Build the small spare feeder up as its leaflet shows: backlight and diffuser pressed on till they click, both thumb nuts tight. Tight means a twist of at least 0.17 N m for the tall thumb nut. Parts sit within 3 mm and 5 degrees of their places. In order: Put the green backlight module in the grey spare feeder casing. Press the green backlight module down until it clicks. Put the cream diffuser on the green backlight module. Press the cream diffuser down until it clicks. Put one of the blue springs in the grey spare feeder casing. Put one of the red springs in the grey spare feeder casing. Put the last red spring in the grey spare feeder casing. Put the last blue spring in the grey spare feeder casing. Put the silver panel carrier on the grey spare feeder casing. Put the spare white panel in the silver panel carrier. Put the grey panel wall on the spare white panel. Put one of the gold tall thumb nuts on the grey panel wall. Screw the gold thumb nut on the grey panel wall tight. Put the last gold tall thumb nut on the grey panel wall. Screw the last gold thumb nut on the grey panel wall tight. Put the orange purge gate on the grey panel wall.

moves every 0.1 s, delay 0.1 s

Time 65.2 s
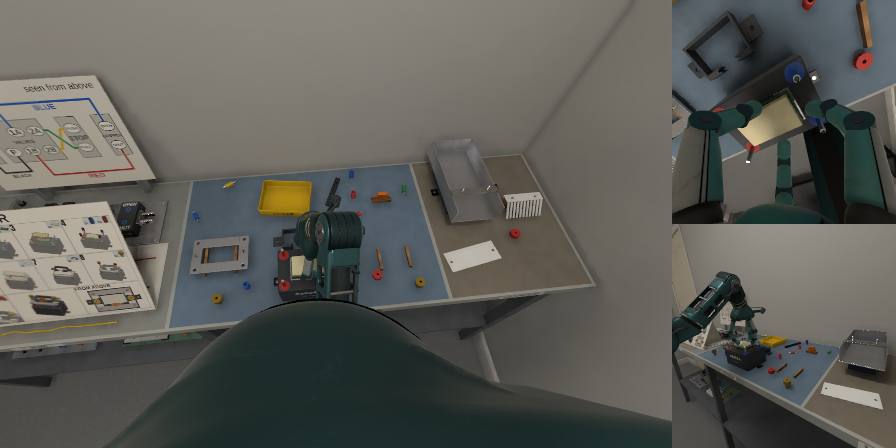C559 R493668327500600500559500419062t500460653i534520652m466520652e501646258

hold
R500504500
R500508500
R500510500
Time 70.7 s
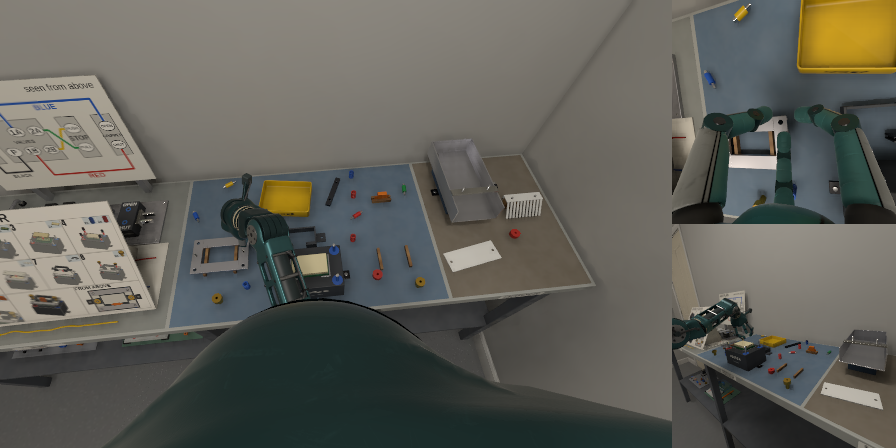C559 R442677354481591537582536456030t500475652i520512652m480511652e492645265

R502508443480492488500
R512507440482494488500
R516506444484495489500
R512504464490497493500
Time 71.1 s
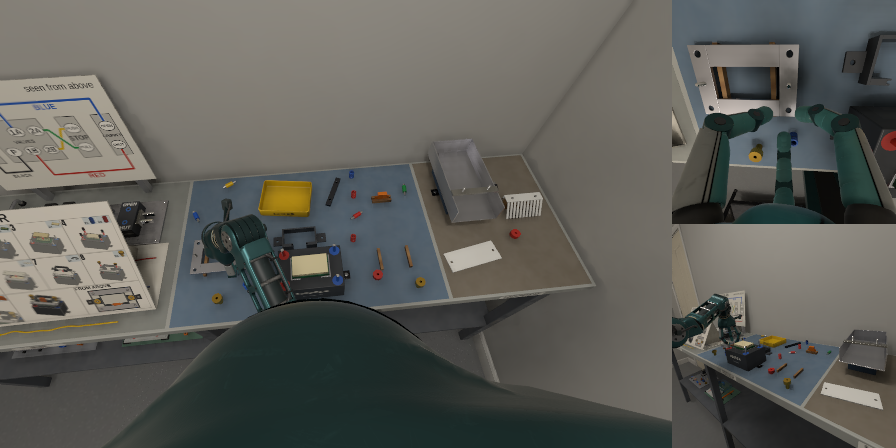C559 R441681331494599509591509460031t500476652i521512652m480512653e491645263

R505502486
hold
R500500501499500500500
hold
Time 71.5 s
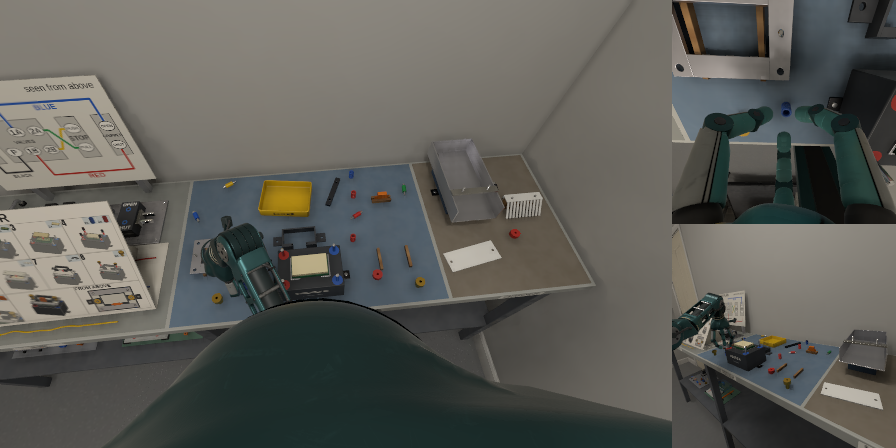C559 R443682321500600500593500462031t500476652i521512652m479512653e492646261

R501501500
R501510498
R502519497
R501523498
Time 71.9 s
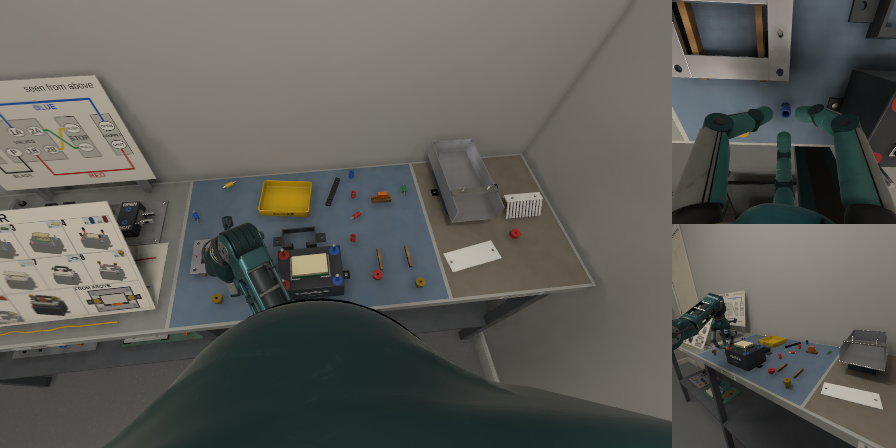C559 R444683321500600500593500462031t500476652i521512652m479512653e492646260

R501521499
R500513500
R500505500
hold
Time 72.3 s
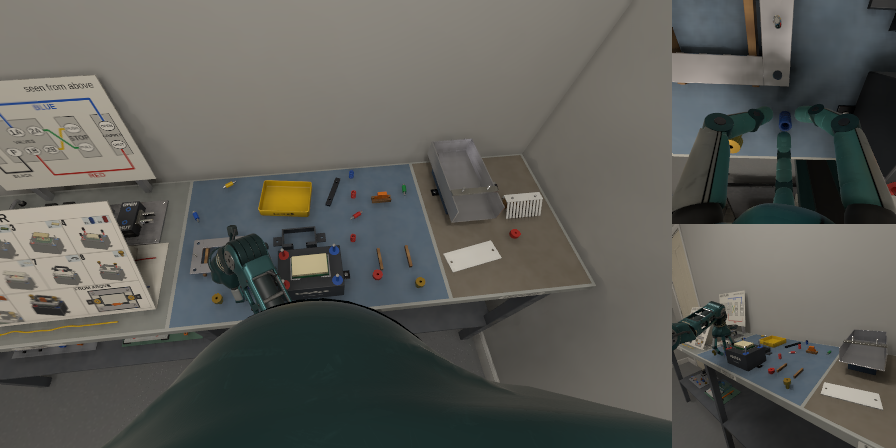C559 R444691320500600500593500462031t500476652i521512652m479512653e493646258

Rt500502501i498499500m503498500
Rt500504501i496497500m505497500
Rt500504500
Rt500506500i495497500m505497500
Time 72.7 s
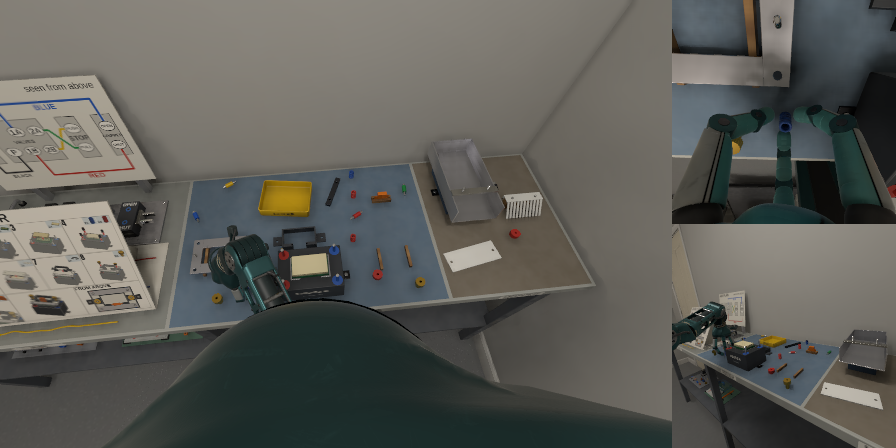C559 R444692321500600500593500462025t500479653i518511653m483510653e493646258

Rt500506500i495497500m505497500
Rt500505500i495497500m505497500
Rt500506500i495497500m505497500
Rt500502499i497499498m503498498
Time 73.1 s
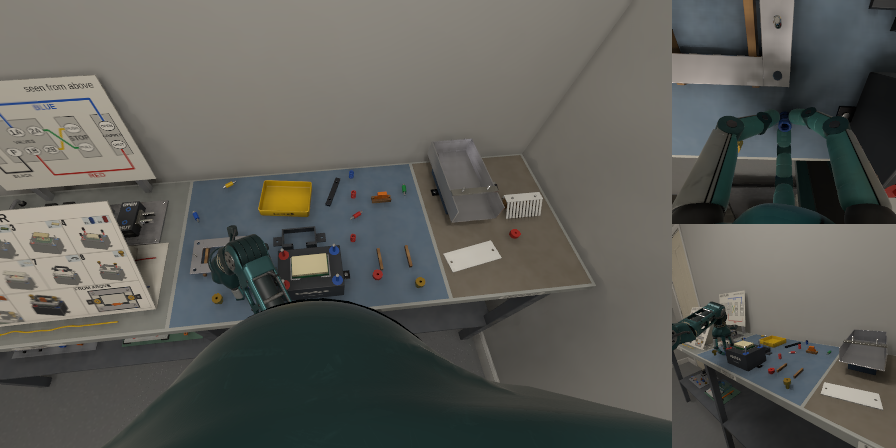C559 R444692321500600500593500462013t500485653i514508653m487507653e493646258

Rt500504498i494496496m507496496
Rt500505497i493496495m508496495
R500499500
R500495500
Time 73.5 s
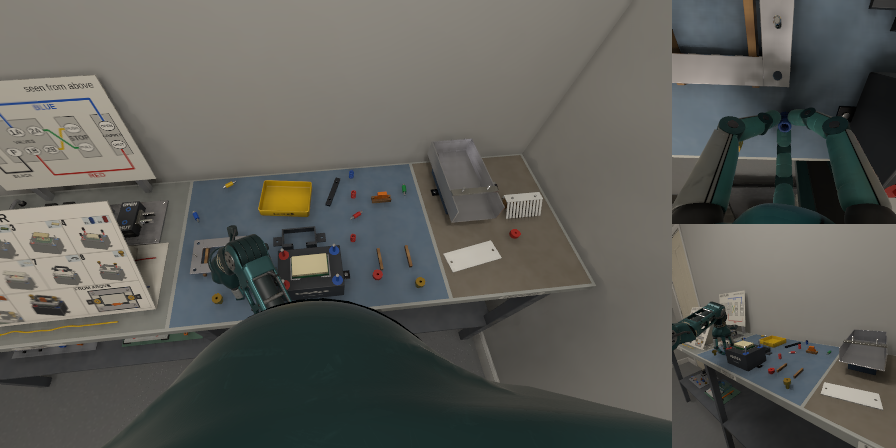C559 R444692321500600500593500462011t500487652i513507652m488507653e493646258

R500489500
R500479500
R500473500
R500480500
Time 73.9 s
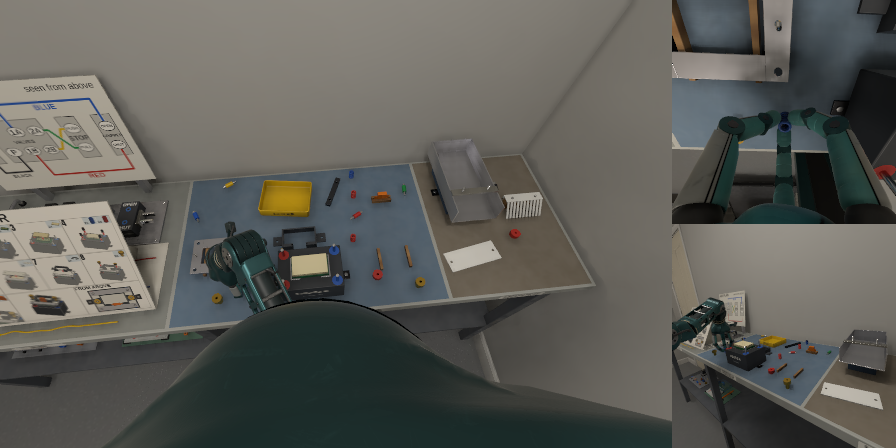C559 R444685321500600500593500462011t500487652i513507652m488507652e493646259

R500492500
hold
hold
R495495520506502505500
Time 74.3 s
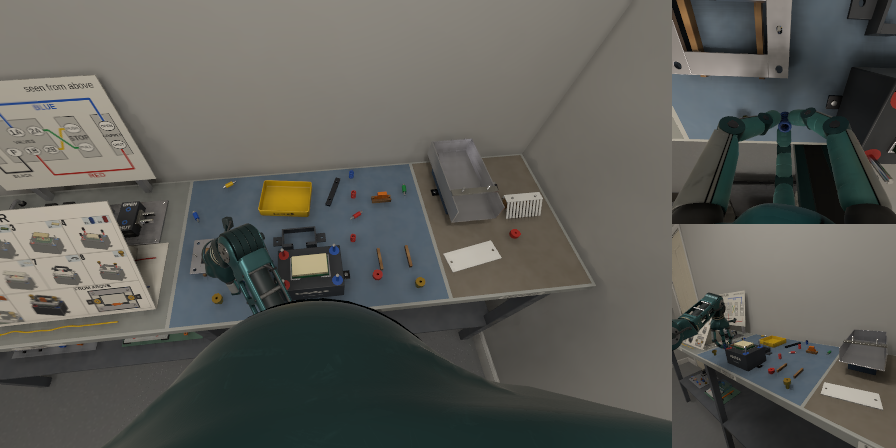C559 R444682321500600500593500462011t500487652i513507652m488507652e492646260

R490490540512504509500
R489490555517505512500
R492492559521506514500
R502493559524507515500
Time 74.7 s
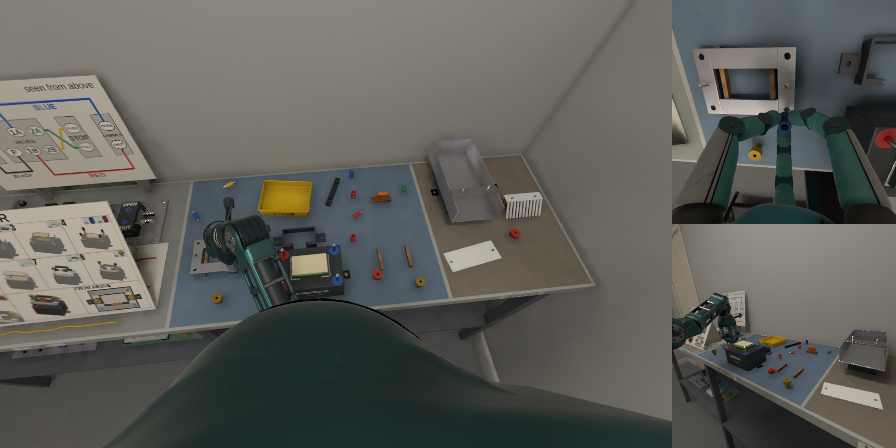C559 R440679338488598518589518459011t500487652i513507652m488507652e491645263

R514492554526508514500
R533490543526510512500
R549489532524512509500
R558487525516512504500
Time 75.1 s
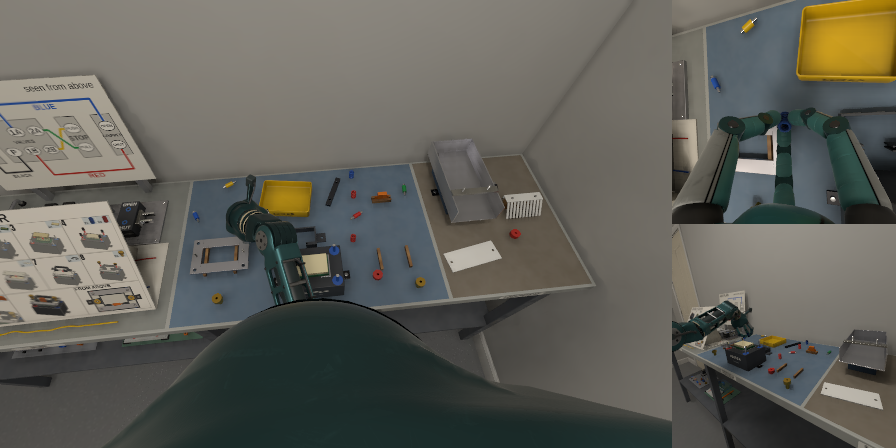C559 R448675359475582552578548461011t500487652i513507652m488507652e495646261

R560486522506512499500i494497498m507497497
R559485519495512496500
R559487513486512494500
R556487499478511494500
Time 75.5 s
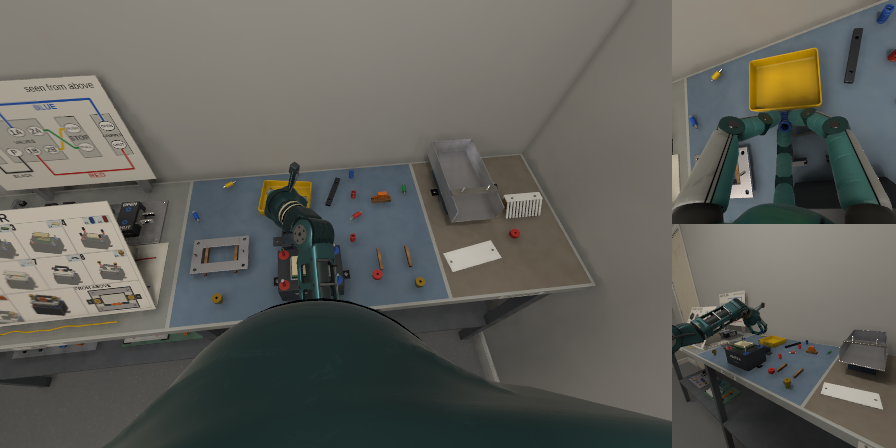C559 R473669368486580558572549450011t500487652i513508652m488507653e499646260

R551488482472510494500
R544490464471509495500
R536491452472508496500
R529493444474507498500
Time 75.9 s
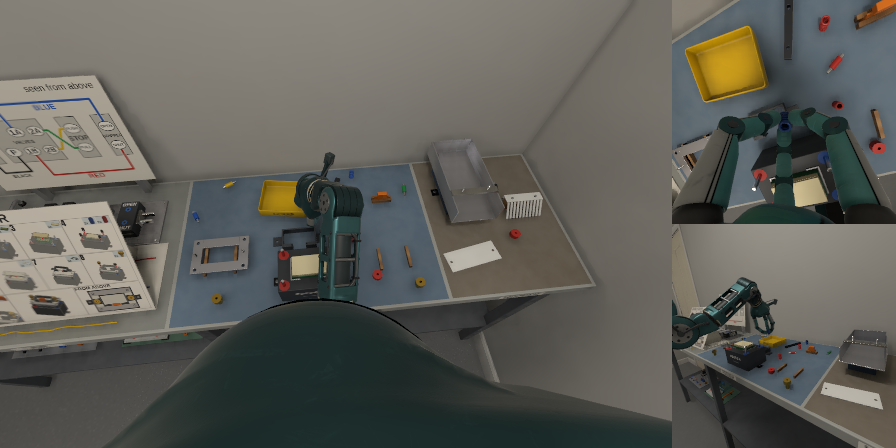C559 R493665357497596527566522428011t500487652i513508653m488507653e502644270

R523494445477506498500
R514497463485504499500
R505499485
R500500497
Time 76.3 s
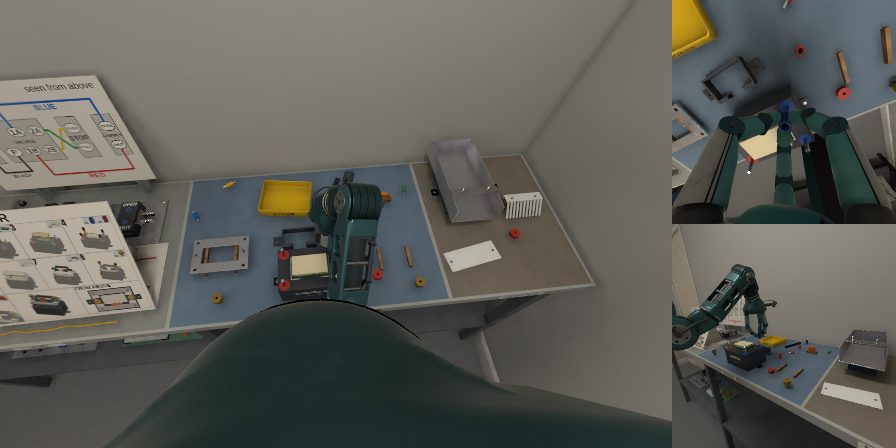C559 R501663339500600503561502421011t500487652i513508653m488507653e504644271

hold
hold
R499503498498500499500
R499505496
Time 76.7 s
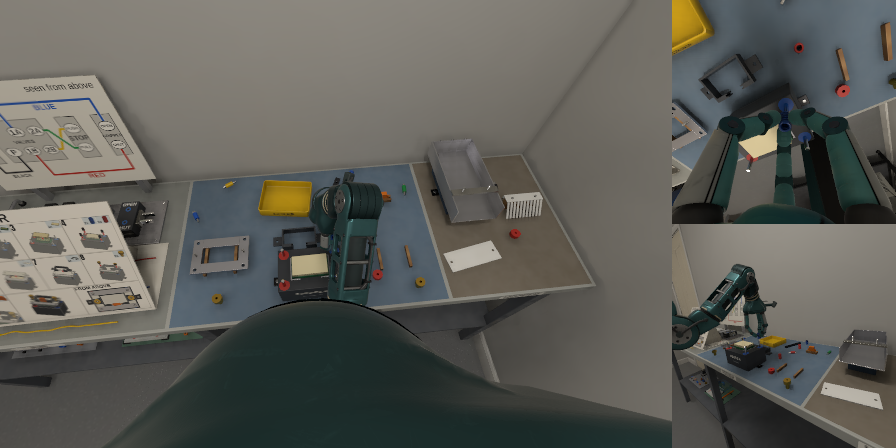C559 R501663339500600501561501421011t500487652i513508653m488507653e504643271

R499506497
R499506498
R500506499
R500506500
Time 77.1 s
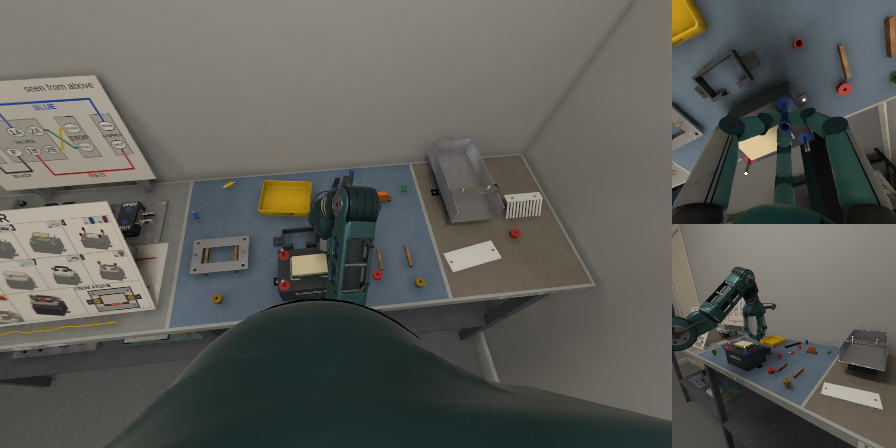C559 R501665338501600500561499421011t500487652i513508653m488507653e504644269

hold
hold
Rt500505497m507497496
Rm507497496
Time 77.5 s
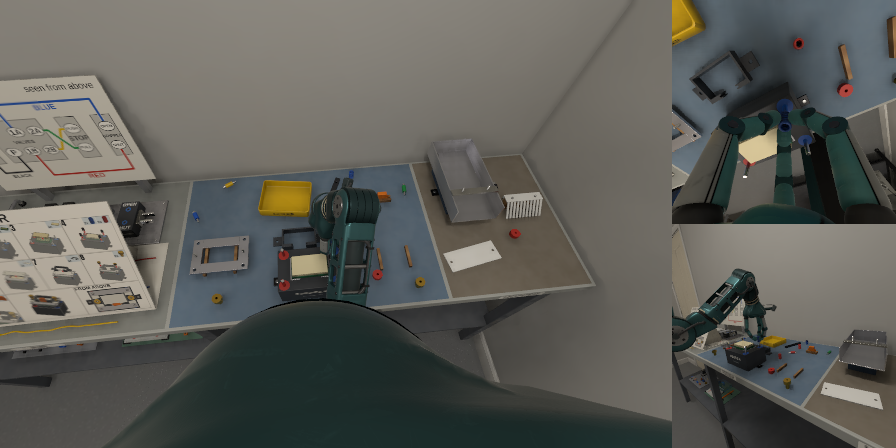C559 R501667338501600500561499421011t500487652i513508653m488507653e504644268

Rm507497497
Rm507498497
R499503500i493497497m507498497
R499510500m507498496
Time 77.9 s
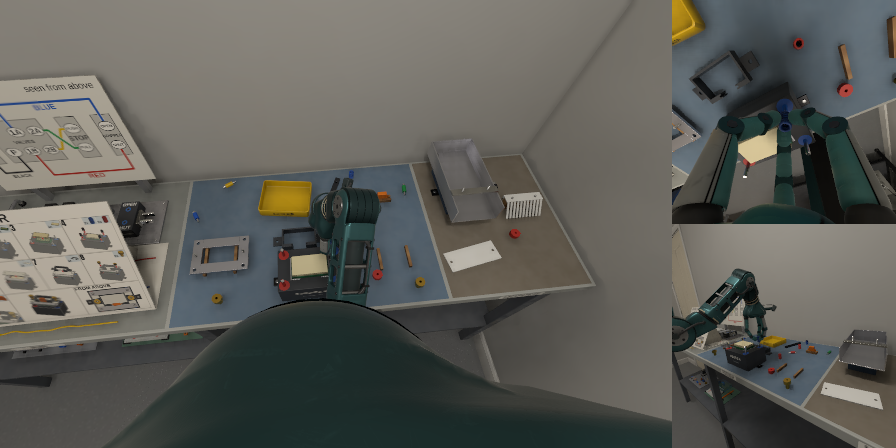C559 R501667338501600500561499421011t500487652i513508653m488507653e504644268

R500515499t500504498m507498496
R500516499m507498497
R499513499t500502499i497498498m503499499
Rt500501500i499500500m500500501
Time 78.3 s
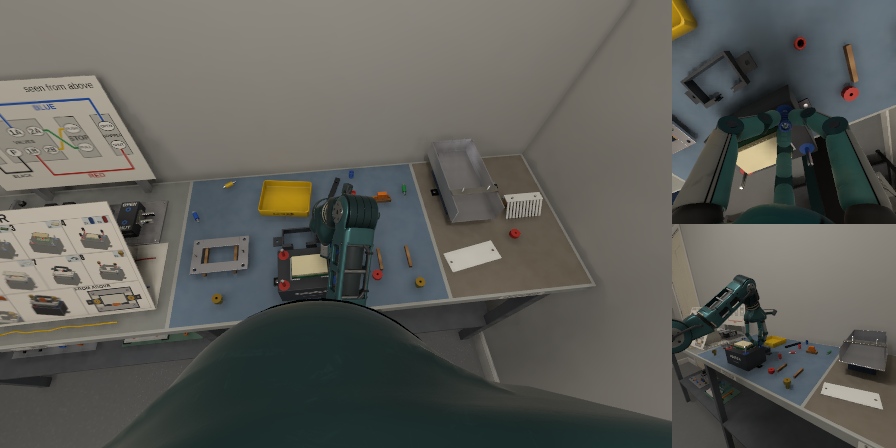C559 R501672338501600500561499421011t500486652i513508653m489507652e503645266

Rt500499500i501500500m499501500
Rt500499500i501501500m498501500
Rt500498500i502501500m498501500
Rt500497499m497502500
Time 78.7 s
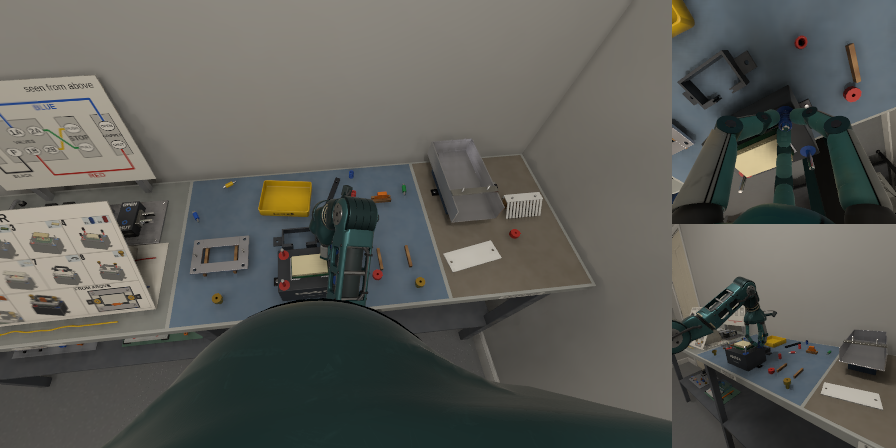C559 R501673338501600500561499421014t500485652i515509653m488507652e503645265

Rt500494500i505503499m492505500
Ri504502500m490506501
Rm490506502
Rt500498500i501500500m491505502
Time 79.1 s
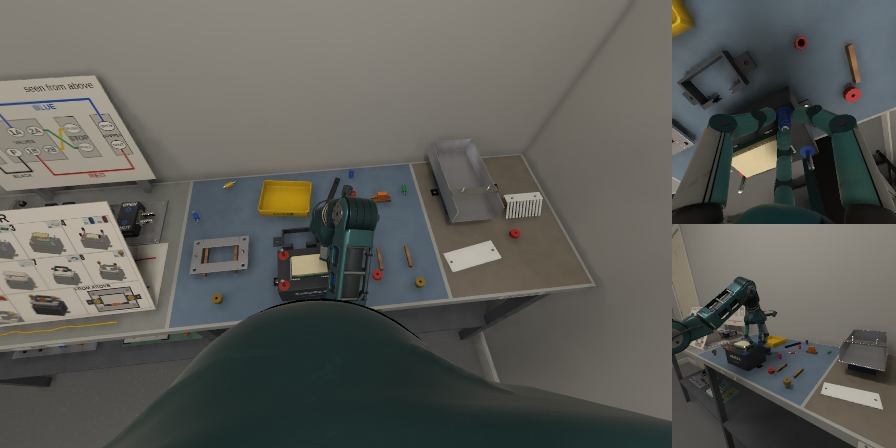C559 R501673338501600500561499421024t500479652i519511653m484509651e503645265

Rm491505502
hold
Rm491505503
hold
Rm491505504
R498492499
R498478499m491505504
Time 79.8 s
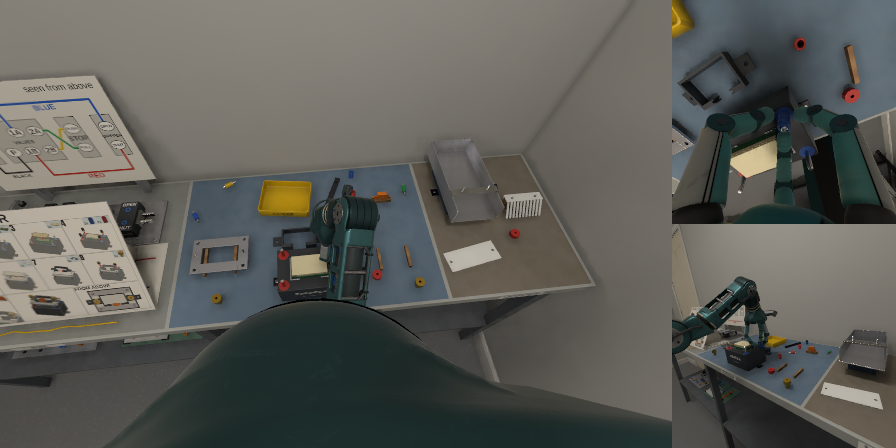C559 R501673338501600500561499421027t500478652i519511652m481511652e503645265

R505472509504500500500t500498500i502501500m491505502
R517481526510500500500m497501500
R527499538509500500500m504498498
R529519540500499500500m506496498
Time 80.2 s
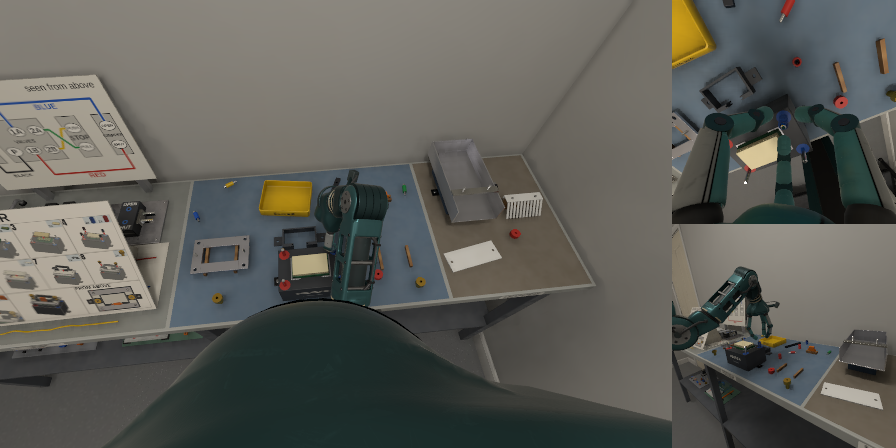C559 R506665345501600508561506421036t500476652i521512652m473516654e505644271

R524535532493499500500
R515545520492500500500
R507539509
R503520502499500500500
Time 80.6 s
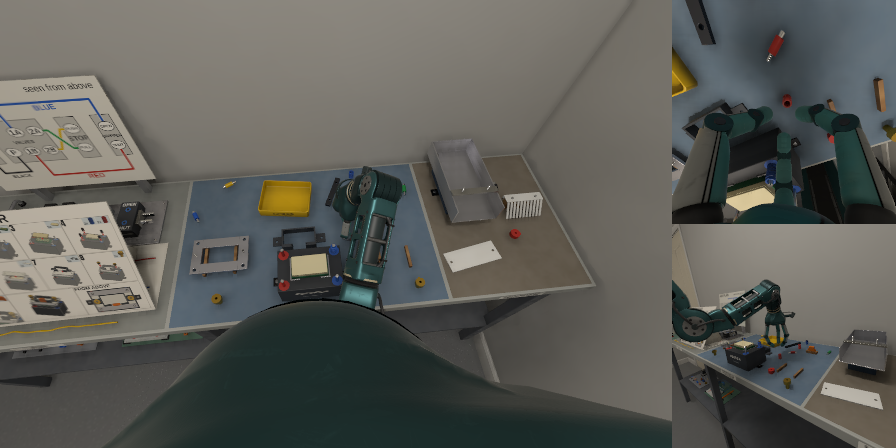C559 R514679355500600500562500421033t500476652i521512653m478513653e509640279

hold
hold
hold
R500511500
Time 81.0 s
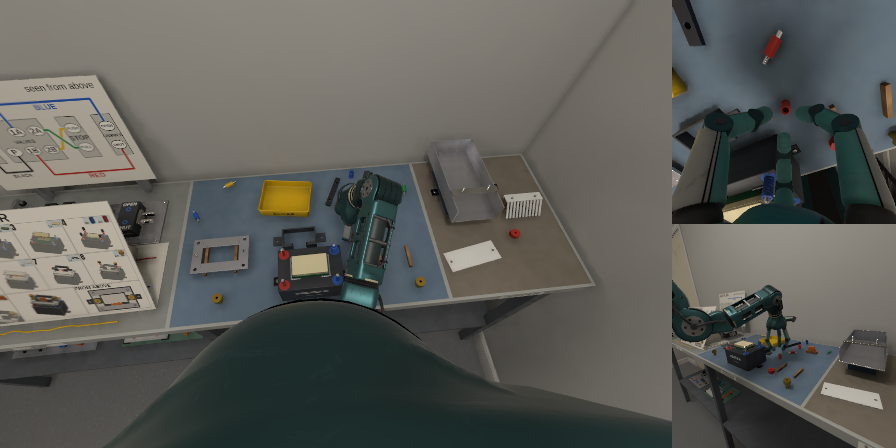C559 R514682356500600500562500421032t500476652i521512653m478513653e509640280

R500521499
R500525498
R500521499
R500513499
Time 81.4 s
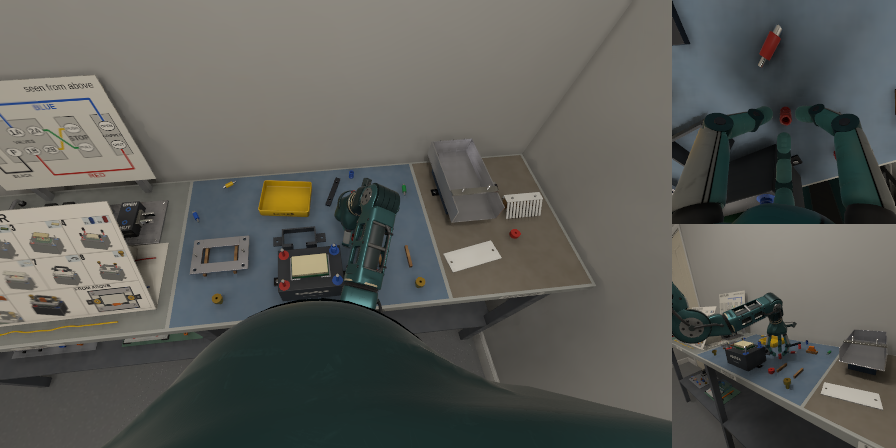C559 R515690355500600500562500421032t500476652i521512653m478513653e509640279

hold
hold
Rt500502501i497499500m503498500
Rt500504501i496497500m505497500
R500500500t500504500
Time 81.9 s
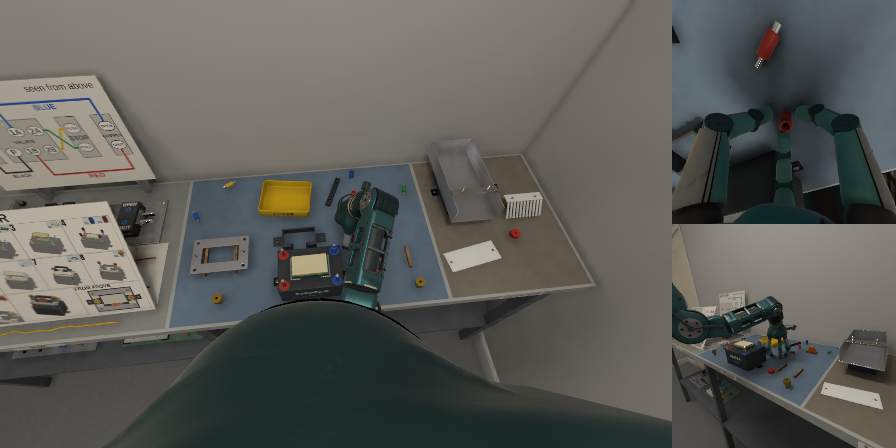C559 R514692355500600500562500421031t500476652i521512653m479512653e509641278

Rt500506500i495497500m505497500
Rt500506500i495497500m505497500
Rt500505500i495497500m505497500
Rt500506500i495497500m505497500
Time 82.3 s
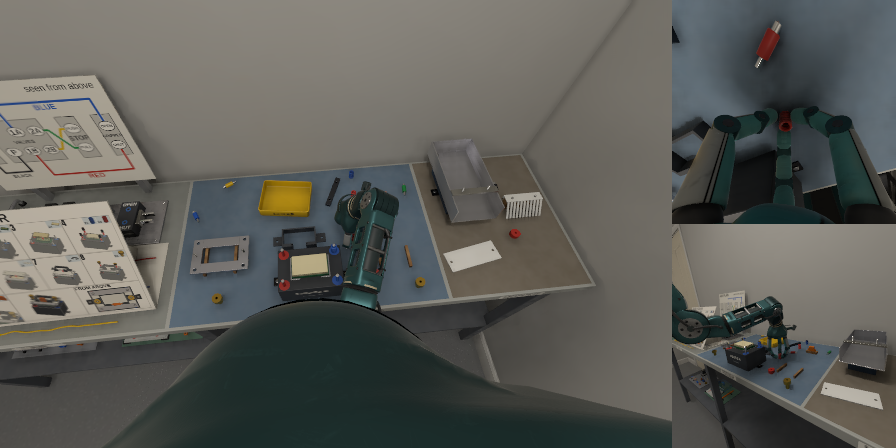C559 R514692355500600500562500421018t500483653i515509653m485509653e509641278

Rt500503500i497498500m503498500
Rt500503498i495497497m505497497
Rt500505496i492496495m507496495
R500499500
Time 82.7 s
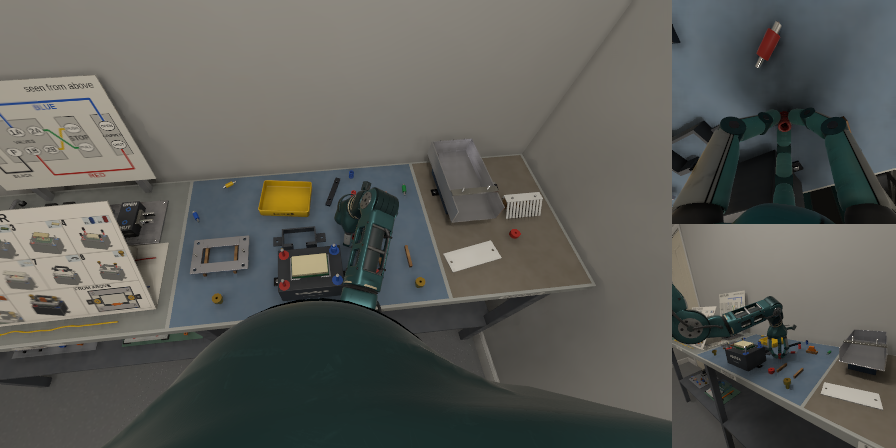C559 R515692355500600500562500421012t500486653i513507653m488507653e509641278

R500495500
R500489500t500504498m506497497
R500478500
R500472500
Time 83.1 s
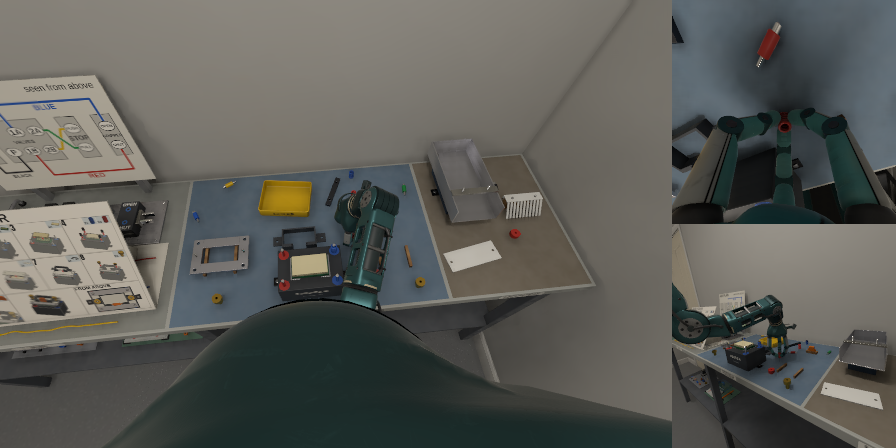C559 R514690355500600500562500421011t500486652i512507652m488507652e509640278

R500480500
R500493500
hold
hold
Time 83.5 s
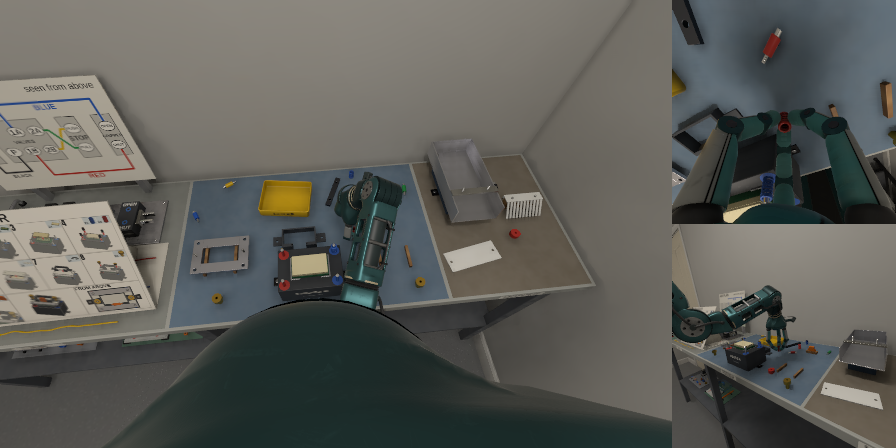C559 R515682355500600500562500421011t500486652i512507652m488507652e509640279

R492480498508498499500
R483462495517496498500
R474460491524494498500
R468471488527492498500
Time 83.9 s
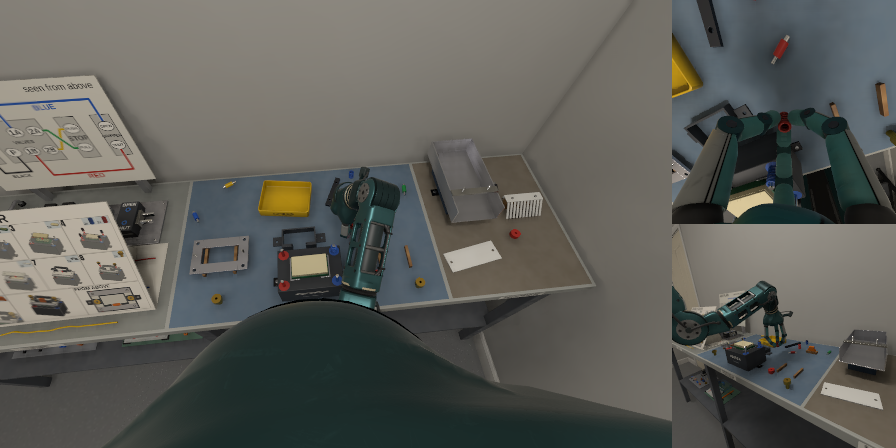C559 R511674355501599511564508423011t500486652i512507652m488507652e507642274

R460481485528489499500
R454487482524487500500
R449490478512486500500
R448492476499485500500
